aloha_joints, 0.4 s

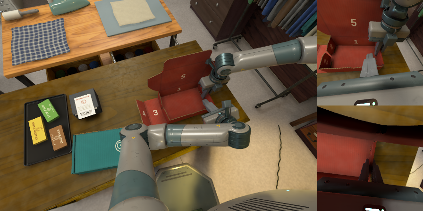R joints 77 31 -112 99 -107 64 -113, 557 -158 31, 0 0 -100, 11 -99 0, 8. L joints 40 4 -91 116 -11 -109 102, 479 -106 122, 76 -6 -65, 12 -96 24, 0. Torso joints 870. Base. Camera 214 212 781, 40 -14 -91, -21 -98 5
[0.698, 0.065, -1.583, 2.032, -0.185, -1.898, 1.772, 0.00, 1.341, 0.544, -1.949, 1.725, -1.872, 1.125, -1.964, 0.07, 0.870, 0.000, 0.000, 0.000]

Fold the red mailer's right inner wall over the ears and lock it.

[0.686, -0.033, -1.584, 1.854, -0.187, -1.813, 1.792, 0.00, 1.340, 0.544, -1.949, 1.728, -1.878, 1.123, -1.960, 0.05, 0.870, 0.000, 0.000, 0.000]
